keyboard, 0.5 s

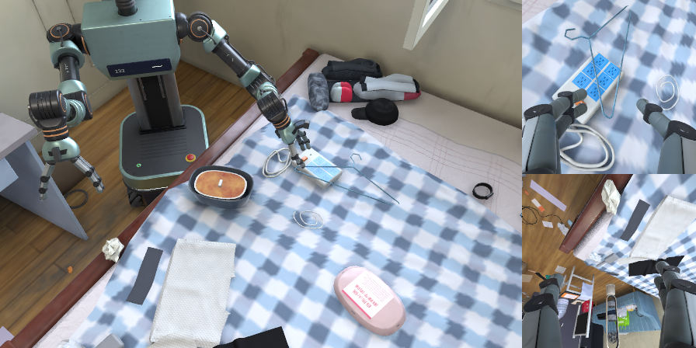R -519 958 718, 9 87 -49, 98 0 18, 126, tips 0 -75 146, 12 74 147, -12 74 147. L 137 1184 1041, 50 85 -15, -19 -6 -98, 70, tips 0 48 146, 12 -39 147, -12 -39 147. Camera 1309, -1 78 63, 100 1 0

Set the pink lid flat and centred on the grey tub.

L> d3 f16 s5 i6 e5 l19 x23 thumb 0 -10 0 index 0 7 0 middle 0 7 -1
